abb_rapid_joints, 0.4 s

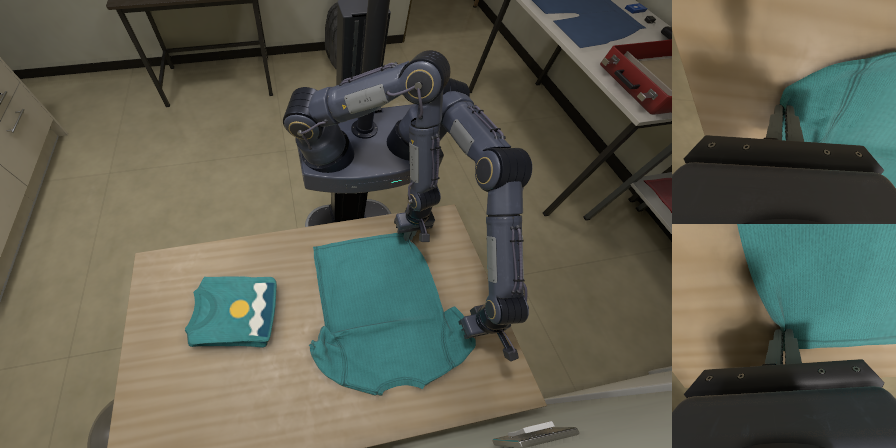R joints -65 76 -27 105 41 23 14, 316 85 15, 0 1 -100, 0 -100 -1, 3. L joints -5 80 -14 46 -7 55 7, 651 167 14, 1 0 -100, 0 -100 0, 4. Torso joints 578. Base. Camera 803 -265 969, -51 11 -85, 19 98 1
T_ROB_R: MoveAbsJ [-65.3,76.4,-26.6,104.9,41.0,22.5,13.7], vmax, fine, tool0;
T_ROB_R: g_MoveTo 3.2;
T_ROB_L: MoveAbsJ [-4.9,80.0,-14.2,45.6,-7.4,55.2,6.8], vmax, fine, tool0;
T_ROB_L: g_MoveTo 4.1;
Set_torso [578.2];
Set_base [0.0,0.0,0.0];

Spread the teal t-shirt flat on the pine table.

T_ROB_R: MoveAbsJ [-65.2,76.3,-26.7,105.2,40.8,22.5,13.6], vmax, fine, tool0;
T_ROB_R: g_MoveTo 5.1;
T_ROB_L: MoveAbsJ [-5.4,79.5,-14.2,46.3,-7.4,55.3,7.0], vmax, fine, tool0;
T_ROB_L: g_MoveTo 5.6;
Set_base [-0.2,0.0,0.0];
